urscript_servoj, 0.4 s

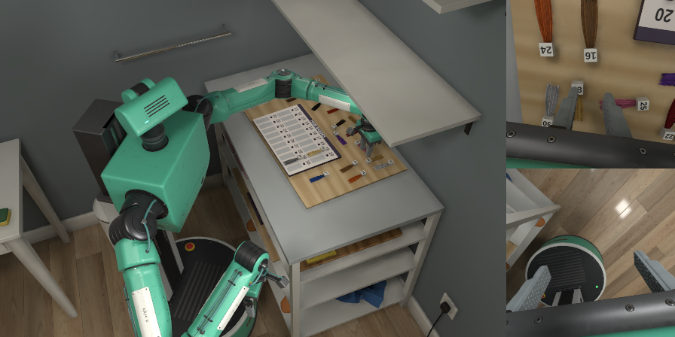R joints 47 51 -42 132 77 -116 67, 425 -254 104, 1 -1 -100, -1 -100 1, 110. L joints 72 55 -69 76 79 -93 -125, 661 465 64, -1 -1 -100, -59 81 -1, 32. Torso joints 546. Base. Camera 689 -875 1389, -24 64 -73, 96 28 -7
servoj([0.8168, 0.8946, -0.7245, 2.3072, 1.3439, -2.0195, 1.1723]) # right
rq_move(0) # right
servoj([1.2529, 0.9657, -1.2004, 1.3350, 1.3865, -1.6287, -2.1812]) # left
rq_move(180) # left
set_torso([0.546])
set_base([0.000, 0.000, 0.0000])

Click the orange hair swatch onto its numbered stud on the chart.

servoj([0.8151, 0.8938, -0.7258, 2.3073, 1.3416, -2.0186, 1.1727]) # right
servoj([1.3107, 0.7872, -1.2102, 1.0355, 1.3294, -1.6047, -2.3261]) # left
set_torso([0.547])
set_base([0.000, 0.000, 0.0011])
